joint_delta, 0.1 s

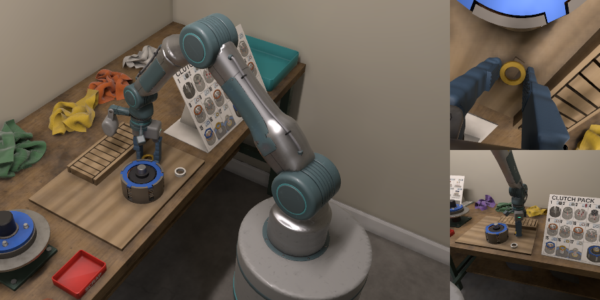R joints -5 46 96 3 36 57, 617 61 26, 2 4 -100, 81 59 4, 40. Torso joints 167. Base. Camera -407 745 1108, 52 -55 -65, -69 -72 5

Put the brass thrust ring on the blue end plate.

R500497500500503500490
